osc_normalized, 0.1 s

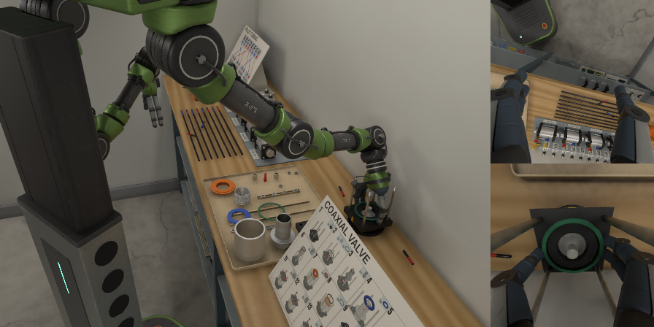R 606 -476 923, 0 1 -100, 51 86 1, 86, tips 0 -51 145, 12 52 147, -12 52 147. L 414 320 1092, 0 0 -100, 42 91 0, 126, tips 0 75 145, 12 -74 147, -12 -74 147. Base. Camera -461 -785 1780, 66 51 -55, 61 -79 1

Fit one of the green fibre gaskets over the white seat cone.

[0.000, 0.000, 0.000, 0.000, 0.000, 0.000, -0.37, 0.000, -0.050, -0.004, 0.000, 0.042, -0.003, 0.000, 0.041, -0.004, 0.000, 0.000, 0.000, 0.000, 0.000, 0.000, -1.00, 0.000, 0.000, 0.000, 0.000, 0.000, 0.000, 0.000, 0.000, 0.000, 0.000, 0.000, 0.000]
